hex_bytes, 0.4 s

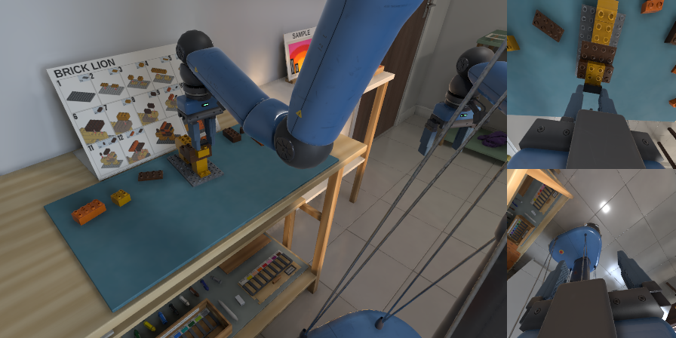R 510 448 737, 0 100 0, 98 0 21, 94. L -117 415 695, 0 100 0, 80 0 59, 31. Camera 539, 1 58 81, 100 -2 0

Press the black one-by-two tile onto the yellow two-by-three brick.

8008008008008008000007F680882D800800800FFF
